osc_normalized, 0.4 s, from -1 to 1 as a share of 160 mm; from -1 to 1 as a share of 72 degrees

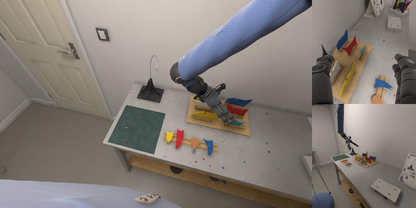R 736 -79 273, 39 -62 -68, -86 -50 -4, 152, tips 0 -92 177, 15 90 178, -15 90 178. Base. Head 25 51. Camera 127 35 911, 57 27 -78, 42 -91 0

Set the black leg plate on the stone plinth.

[-0.002, -0.009, 0.001, 0.000, 0.000, 0.000, -1.00, 0.000, 0.000, 0.000, 0.000, 0.000, 0.000, 0.000, 0.000, 0.000, -0.006, 0.060, 0.002, 0.000, 0.000]
